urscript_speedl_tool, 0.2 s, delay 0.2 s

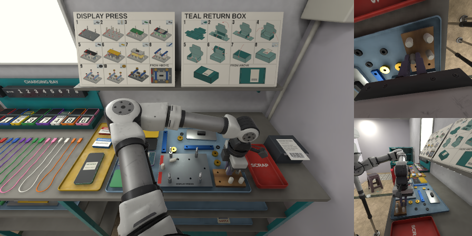R 211 525 327, -1 100 -1, -1 -1 -100, 15. Base. Head 0 38. Camera 562, 0 62 79, 100 0 0

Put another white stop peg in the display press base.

speedl(in_tool([-0.042, 0.006, -0.171, 0.00, 0.00, 0.00]), a=5)
rq_move(239)
set_base([0.000, 0.000, 0.00])
set_head([0.00, 0.00])
